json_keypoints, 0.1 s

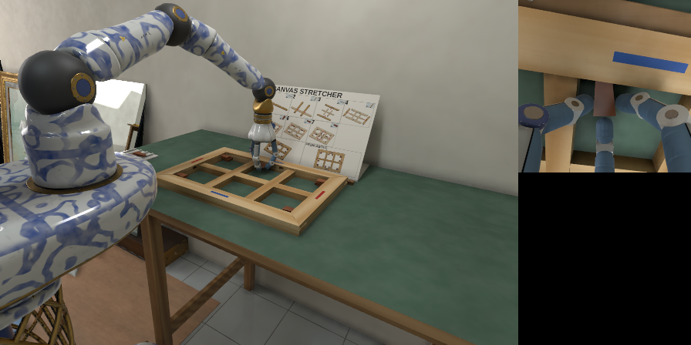R 624 -69 27, 0 0 -100, -34 -94 0, 22, tips 0 -21 147, 19 11 148, -13 8 147. Base. Camera -218 -581 404, 79 49 -38, 54 -84 3
{"arm": {"points": [623.9, -68.7, 147.5, 630.8, -48.9, 27.4, 616.3, -88.8, 27.5], "thumb": [0.0, -21.1, 146.8], "index": [18.6, 10.8, 147.7], "middle": [-13.0, 7.5, 147.0]}, "base": [0.0, 0.0, 0.000]}

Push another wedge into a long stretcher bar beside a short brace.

{"arm": {"points": [624.6, -68.7, 151.5, 632.5, -46.3, 31.5, 616.0, -91.4, 31.6], "thumb": [0.0, -21.1, 146.9], "index": [19.6, 11.8, 146.7], "middle": [-19.9, 11.5, 147.0]}}
